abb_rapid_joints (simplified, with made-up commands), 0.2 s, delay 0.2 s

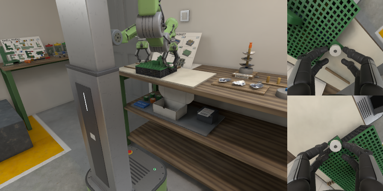R joints -25 -1 48 62 125 142 3, 485 -9 888, 0 0 -100, -83 55 0, 36, tips 18 -26 147, 18 26 146, -18 26 146, -18 -26 146. L joints 8 -20 71 54 50 -134 -8, 479 252 888, -1 0 -100, -64 77 0, 36, tips 19 26 146, 18 -26 146, -18 -25 146, -18 25 146. Torso joints 740. Base. Camera -502 -716 1180, 65 65 -40, 69 -72 -6
T_ROB_R: MoveAbsJ [-24.9,-1.0,48.5,62.1,124.9,141.6,3.4], v10, fine, tool0;
T_ROB_R: g_MoveTo 36.0;
T_ROB_R: Set_thumb [18.3,-26.1,146.5];
T_ROB_R: Set_index [18.4,25.9,146.3];
T_ROB_R: Set_middle [-18.4,25.6,146.2];
T_ROB_R: Set_ring [-18.4,-26.0,146.3];
T_ROB_L: MoveAbsJ [7.7,-19.7,71.5,54.1,50.1,-134.5,-7.9], v10, fine, tool0;
T_ROB_L: g_MoveTo 36.0;
T_ROB_L: Set_thumb [18.9,25.8,146.0];
T_ROB_L: Set_index [18.4,-26.2,146.4];
T_ROB_L: Set_middle [-18.4,-25.4,146.4];
T_ROB_L: Set_ring [-18.4,25.4,146.4];
Set_torso [740.5];
Set_base [0.0,0.0,0.0];

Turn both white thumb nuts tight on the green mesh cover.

T_ROB_R: MoveAbsJ [-26.1,-7.6,58.5,56.7,127.5,137.8,-45.2], v200, fine, tool0;
T_ROB_R: g_MoveTo 36.6;
T_ROB_R: Set_thumb [18.3,-26.7,146.8];
T_ROB_R: Set_index [18.4,25.7,146.3];
T_ROB_R: Set_middle [-18.4,25.6,146.3];
T_ROB_R: Set_ring [-18.4,-25.9,146.4];
T_ROB_L: MoveAbsJ [8.8,-26.7,82.0,47.4,46.4,-129.1,38.6], v300, fine, tool0;
T_ROB_L: g_MoveTo 36.2;
T_ROB_L: Set_thumb [18.9,25.8,145.9];
T_ROB_L: Set_index [18.4,-26.8,146.1];
T_ROB_L: Set_middle [-18.4,-25.1,146.0];
T_ROB_L: Set_ring [-18.4,25.8,146.4];
Set_base [-0.1,0.0,0.0];
